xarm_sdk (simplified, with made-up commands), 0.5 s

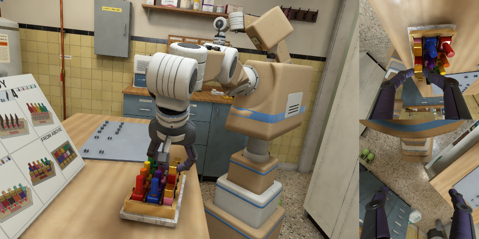R 279 51 1140, 0 0 -100, 0 100 0, 126, tips 0 -74 146, 0 74 147. L -98 717 978, 26 -38 -89, 81 59 -1, 13, tips 0 14 146, 0 -16 146. Base. Camera -418 1071 1223, 64 -72 -27, -73 -68 10
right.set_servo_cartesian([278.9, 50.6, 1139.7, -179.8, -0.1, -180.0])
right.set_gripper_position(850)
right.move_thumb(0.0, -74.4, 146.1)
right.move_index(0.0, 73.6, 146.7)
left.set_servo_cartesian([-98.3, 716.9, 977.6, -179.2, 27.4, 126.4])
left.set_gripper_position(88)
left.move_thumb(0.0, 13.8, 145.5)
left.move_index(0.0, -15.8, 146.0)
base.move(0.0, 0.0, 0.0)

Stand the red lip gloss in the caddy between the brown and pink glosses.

right.set_servo_cartesian([278.8, 50.3, 1139.8, -179.9, -0.1, -180.0])
left.set_servo_cartesian([-97.3, 717.5, 964.0, -179.1, 27.5, 125.9])
left.set_gripper_position(0)
left.move_thumb(0.0, -1.7, 138.9)
left.move_index(0.0, 8.0, 135.2)
